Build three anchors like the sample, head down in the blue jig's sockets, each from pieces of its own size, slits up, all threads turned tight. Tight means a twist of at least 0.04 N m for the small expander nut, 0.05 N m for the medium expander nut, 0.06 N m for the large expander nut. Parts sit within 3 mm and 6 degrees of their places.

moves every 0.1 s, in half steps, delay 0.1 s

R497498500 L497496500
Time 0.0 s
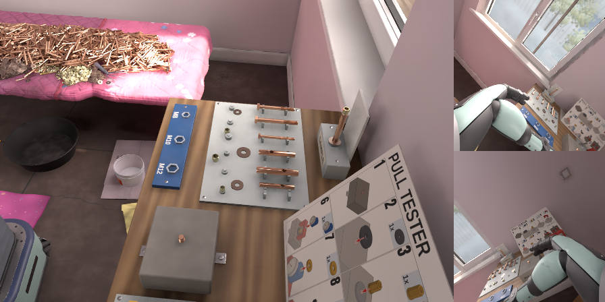C547 R400604306545518587588503453080t513490603i518589604m503590605e296634276 L400589462552517416422469445081t513510603i518411604m503411605e299607516

R497490500e489468474 L497490500e496476508
R497474500e473414438 L497476500e487438517
R494464499e471382429 L494464499e484420516
R494468499e481384442 L494466499e488426511
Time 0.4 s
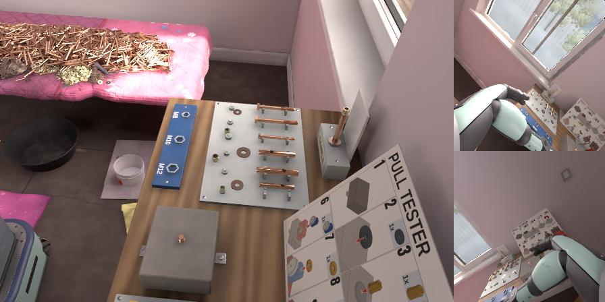C547 R400600306545518587588503453080t513490603i518589604m503590605e292618265 L400584462552517416422469446081t513510603i518411604m503411605e297596518

Re491408457 L498484501e493448507
R503498500e499446474 Le498474504
Re502482489
hold
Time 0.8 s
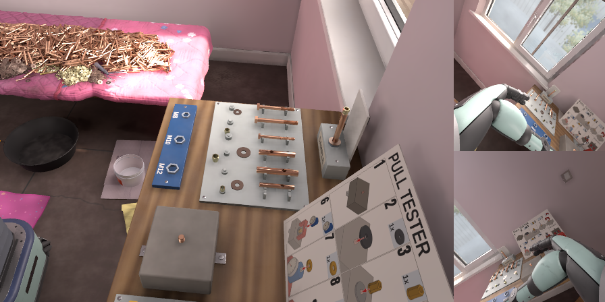C547 R400598306545518587588503453080t513490603i518589604m503590605e290605259 L400583463552517416422469446081t513510603i518411604m503411605e296589519

hold
hold
B503500497
L497498500 B511500489
